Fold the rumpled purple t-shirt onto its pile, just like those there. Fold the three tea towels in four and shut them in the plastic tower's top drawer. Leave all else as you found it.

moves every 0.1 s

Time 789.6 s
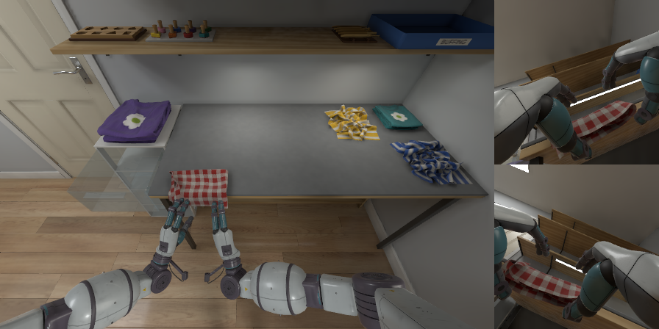C549 R474674347478507597498400507090t522503653i530613655m506613655e586643273 L442675350532507594498600493102t522503653i530381655m505381655e365620241 E500549

R500500519e496496511 L501500516
R500500519e496496511 L501500517500500500500
R500500519e496497510 L500500518
R499500518 L500500517
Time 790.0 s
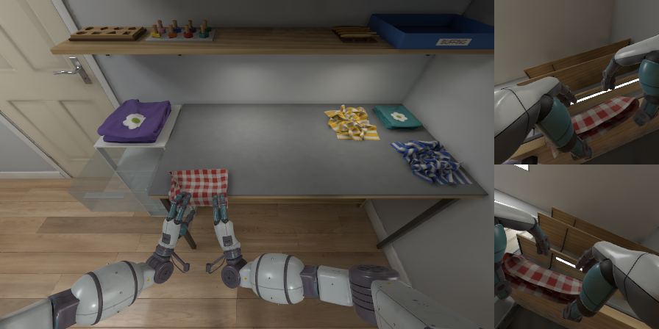C549 R474674355478507597498400506090t522503653i530613655m506613655e584642277 L442675357533507594498600493102t522503653i530381655m505381655e367622245 E500549

R500499518 L501500516
R500499518 L501499517
R500501518 L500501517
R500500518 L500500517
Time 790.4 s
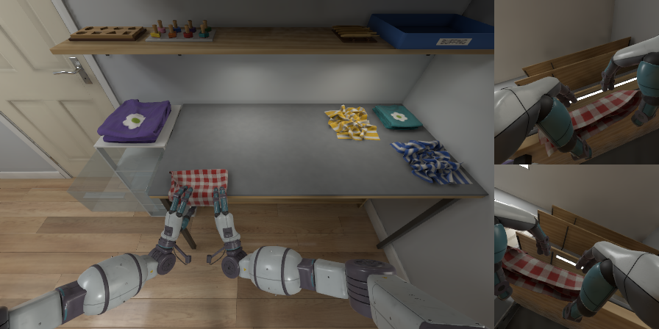C549 R473674363478507597498400506090t522503653i530613655m506613655e581641280 L442675364533507594498600493102t522503653i530381655m505381655e370623249 E500549

R500500519 L500500517
R500500517 L501500515
R500500510 L501500509
hold
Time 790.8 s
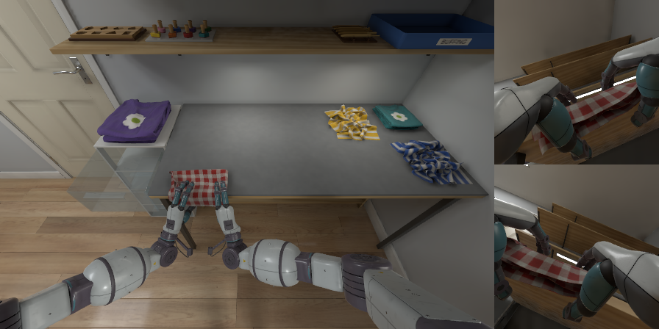C549 R473674370478507597498400507090t522503653i530613655m506613655e580640282 L442675370533507594498600493102t522503653i530381655m505381655e372624252 E500549

hold
hold
Rt500501500i500499500m500498500 Lt500498500i500501500m500502500
Rt500504500i500495500m500495500 L500499500t500494500i500504500m500505500
